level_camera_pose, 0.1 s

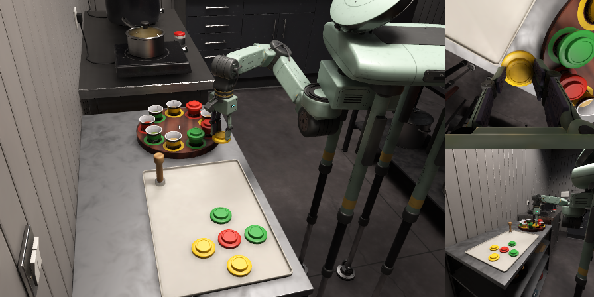R 31 741 1172, 0 100 -1, -73 1 68, 45. Base. Camera 1657, 3 57 82, 100 -5 0
R508685543500600499427501568045 B500500500

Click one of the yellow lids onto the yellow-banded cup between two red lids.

R504683557500600500427500568039
